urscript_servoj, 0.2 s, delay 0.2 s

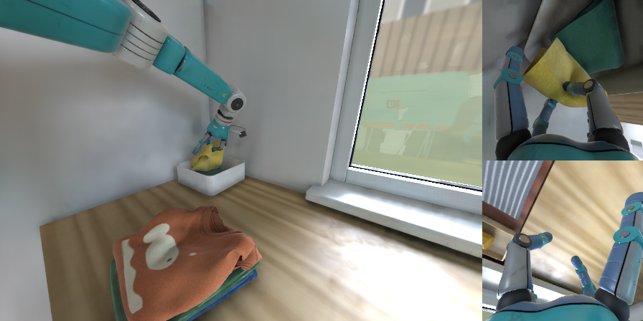R joints 83 73 -85 128 90 -75 -6, 361 -256 147, -1 1 -100, 20 98 0, 45, tips 0 -30 123, 96 0 109, 0 29 123, -93 0 111. L joints 90 53 -115 51 -90 72 -72, 592 551 134, 2 54 -84, -1 -84 -54, 7, tips 0 9 120, 76 0 122, 0 -11 121, -75 0 122. Torso joints 399. Base. Head 38 18. Camera 151 58 295, 75 59 -31, 62 -79 0
servoj([1.4547, 1.2710, -1.4838, 2.2378, 1.5795, -1.3025, -0.1095]) # right
rq_move(163) # right
set_thumb([0.000, -0.030, 0.123]) # right
set_index([0.096, 0.000, 0.109]) # right
set_middle([0.000, 0.029, 0.123]) # right
set_ring([-0.093, 0.000, 0.111]) # right
servoj([1.5659, 0.9293, -2.0148, 0.8845, -1.5759, 1.2482, -1.2597]) # left
rq_move(240) # left
set_thumb([0.000, 0.009, 0.120]) # left
set_index([0.076, 0.000, 0.122]) # left
set_middle([0.000, -0.011, 0.121]) # left
set_ring([-0.075, 0.000, 0.122]) # left
set_torso([0.399])
set_base([0.000, 0.000, 0.0000])
set_head([0.6643, 0.3139])

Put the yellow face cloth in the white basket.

set_middle([0.000, 0.028, 0.123]) # right
set_ring([-0.096, 0.000, 0.109]) # right
servoj([1.5592, 0.9221, -2.0125, 0.8855, -1.5740, 1.2462, -1.2619]) # left
rq_move(255) # left
set_thumb([0.000, -0.004, 0.112]) # left
set_middle([0.000, 0.010, 0.106]) # left
set_base([0.000, 0.000, 0.0005])
